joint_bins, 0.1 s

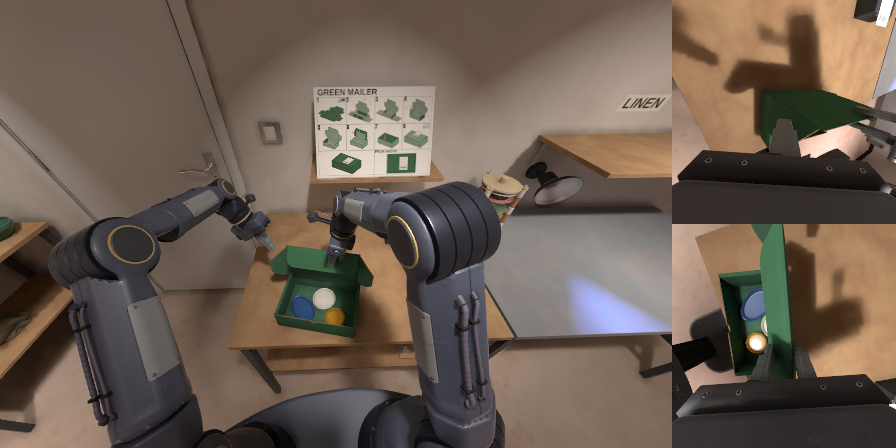R joints -44 40 -39 92 18 54 -71, 496 -58 213, 6 20 -98, 96 -30 0, 27. L joints 2 47 5 63 5 78 -16, 570 134 219, -14 -48 -87, -25 -83 50, 0. Torso joints 487. Base. Camera 56 -10 767, 73 -10 -68, -13 -99 0

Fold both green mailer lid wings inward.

130 130 129 126 129 129 127 39 128 128 128 128 128 128 128 0 128 128 128 128
